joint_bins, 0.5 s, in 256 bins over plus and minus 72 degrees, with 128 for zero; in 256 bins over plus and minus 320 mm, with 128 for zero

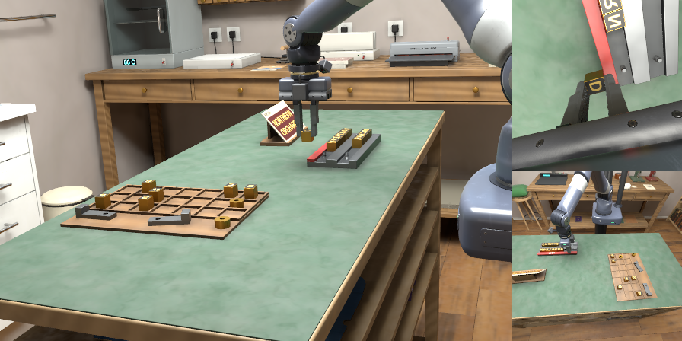R joints 25 53 63 0 64 -119, 570 -237 935, 0 0 -100, -100 -8 0, 23. Torso joints 541. Base. Camera 13 1096 1243, 45 -86 -26, -89 -45 -6

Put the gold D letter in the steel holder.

147 122 141 128 121 109 0 128 128 128 128
